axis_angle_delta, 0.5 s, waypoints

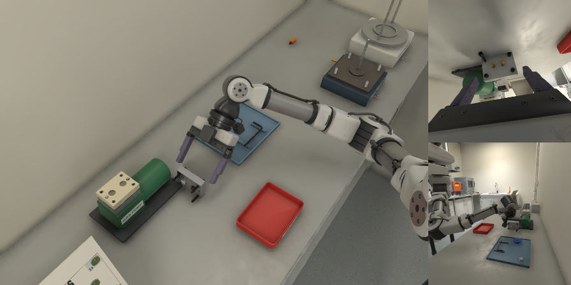R 748 38 63, 3 71 -71, -100 6 1, 97. Base. Camera 379 533 866, 36 -55 -75, -82 -57 3

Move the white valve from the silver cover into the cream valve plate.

position: 0.0 0.0 1.6; rotation: 0.02 0.27 0.96 0.1
base: 0.0 0.0 0.0
